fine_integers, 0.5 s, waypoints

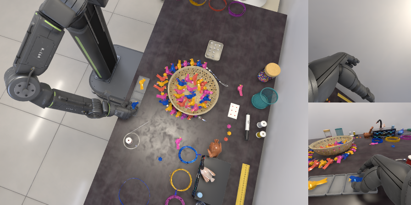R 285 -351 776, 23 68 -70, 94 -33 0, 14, tips 13 21 105, 13 58 106, 5 36 61, -8 35 54, -18 34 49. L 478 -66 1326, 33 -94 12, -94 -33 4, 81, tips 13 10 103, 18 -89 104, 3 -89 105, -11 -90 102, -24 -88 86. Camera 463 -578 1756, -8 27 -96, 95 32 1
28507,-35111,77596,-20713,-14698,-8697,1411,1304,2059,10466,1301,5839,10584,544,3619,6120,-794,3470,5447,-1810,3364,4892,47781,-6555,132559,13599,-9180,14935,8060,1262,1029,10332,1775,-8898,10427,335,-8947,10526,-1057,-9014,10208,-2364,-8788,8574

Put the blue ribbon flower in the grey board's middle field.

31928,-39726,80719,-22205,-13021,-9406,3333,1304,759,10466,1301,7039,10584,543,3669,6179,-794,3367,5517,-1810,3264,4992,47768,-6540,132563,13590,-9170,14949,8060,1262,1028,10332,1776,-8898,10427,335,-8947,10526,-1057,-9014,10208,-2364,-8788,8574
